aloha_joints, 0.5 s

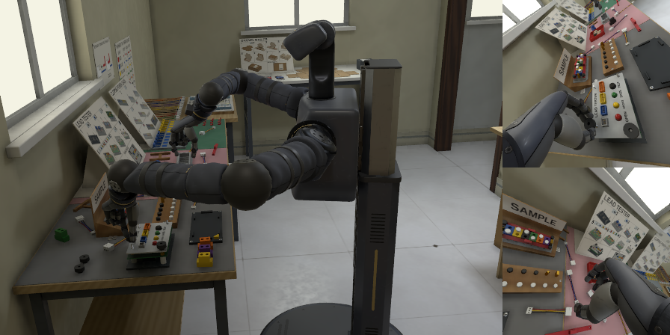R joints 103 30 -87 119 -112 100 -81, 486 -76 163, 0 0 -100, 97 -25 0, 29, tips 15 16 124, 15 78 125, 6 43 74, -10 40 66, -22 39 60. L joints 121 74 -125 101 -61 52 143, 509 335 89, 0 0 -100, -60 80 0, 17, tips 16 -30 124, 24 -61 126, 6 -63 125, -10 -43 56, -22 -41 51. Torso joints 533. Base. Camera 9 1351 659, 17 -92 -35, -99 -17 -4
[2.115, 1.287, -2.188, 1.765, -1.066, 0.902, 2.488, 0.18, 0.016, -0.030, 0.124, 0.024, -0.061, 0.126, 0.006, -0.063, 0.125, -0.010, -0.043, 0.056, -0.022, -0.041, 0.051, 1.798, 0.526, -1.522, 2.071, -1.955, 1.753, -1.406, 0.31, 0.015, 0.016, 0.124, 0.015, 0.078, 0.125, 0.006, 0.043, 0.074, -0.010, 0.040, 0.066, -0.022, 0.039, 0.060, 0.533, 0.000, 0.000, 0.000]

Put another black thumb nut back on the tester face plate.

[2.099, 1.286, -2.190, 1.764, -1.065, 0.888, 2.476, 0.02, 0.018, -0.041, 0.121, 0.023, -0.055, 0.124, 0.006, -0.058, 0.124, -0.010, -0.042, 0.056, -0.022, -0.041, 0.051, 1.798, 0.526, -1.523, 2.071, -1.956, 1.753, -1.406, 0.31, 0.015, 0.016, 0.124, 0.015, 0.077, 0.125, 0.006, 0.043, 0.073, -0.010, 0.041, 0.065, -0.021, 0.039, 0.060, 0.533, 0.000, 0.000, 0.000]
